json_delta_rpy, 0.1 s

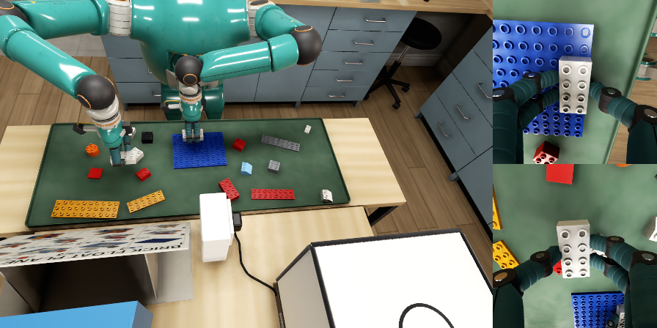R 533 -211 71, -1 1 -100, -100 -1 0, 25, tips 0 -21 144, 12 21 146, -12 21 146. L 433 -19 33, 4 0 -100, -100 -1 -4, 30, tips 0 23 144, 12 -24 146, -12 -24 146. Base. Camera 1027 -29 778, -52 18 -83, 15 98 12

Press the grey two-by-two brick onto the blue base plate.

{"right": {"position": {"x": -0.7, "y": 8.1, "z": -1.1}, "grip": 0.08}, "left": {"position": {"x": 2.1, "y": 3.7, "z": 11.3}, "rotation": {"roll": 0.1, "pitch": 0.2, "yaw": 0.9}, "grip": 0.27, "index": {"index_x": 0.0, "index_y": -1.0, "index_z": 0.1}, "middle": {"middle_x": 0.0, "middle_y": -1.0, "middle_z": 0.1}}}
